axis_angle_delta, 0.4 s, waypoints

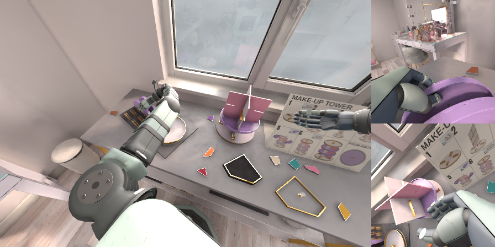R 587 -116 315, -8 97 -23, 57 -15 -81, 30, tips 12 18 104, 18 61 105, 3 61 106, -10 61 102. L 450 603 89, -7 65 -75, 99 -4 -13, 0, tips 14 -39 102, 18 -51 103, 3 -51 105, -10 -53 102. Base. Head 34 50. Camera 120 44 622, 53 36 -77, 56 -83 0

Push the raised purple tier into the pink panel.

right position: 0.0 0.0 0.0; gripper: 3.0; thumb: 0.0 0.1 0.0; index: 0.0 0.0 0.0; middle: 0.0 0.0 -0.1; ring: 0.0 0.0 0.0
left position: -0.1 0.1 1.9; thumb: 0.3 -1.5 -0.8; index: 0.0 0.8 -0.3; middle: 0.0 0.2 -0.1; ring: 0.0 -0.1 0.0
base: 0.0 0.0 0.0
